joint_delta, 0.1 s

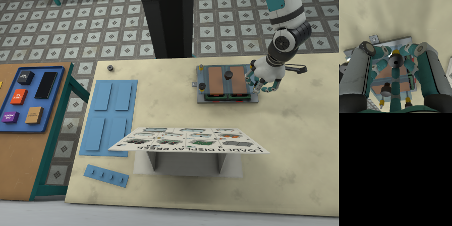R joints -40 51 84 1 45 107, 529 395 82, -1 0 -100, 39 -92 0, 35, tips 0 -26 146, 25 -8 146, 16 21 147, -15 21 146, -24 -8 147. Torso joints 780. Base. Camera 930 109 739, -39 -10 -92, -3 99 -10

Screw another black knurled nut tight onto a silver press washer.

R500500499497503247503t500499500i501499500m501501500r499502500l499499500 B500500500
